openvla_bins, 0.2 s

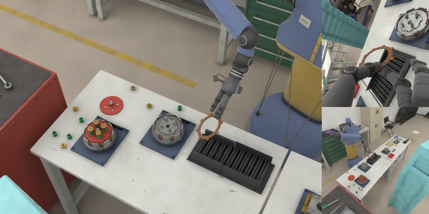R 240 34 1872, -41 89 19, 7 -17 98, 32, tips 0 3 169, 15 103 172, -15 14 176. Base. Camera 1749, -3 -62 -79

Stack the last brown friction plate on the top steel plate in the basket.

102 119 148 126 82 129 29 128 128 128 128 128 128 128 128 128 128 128 128
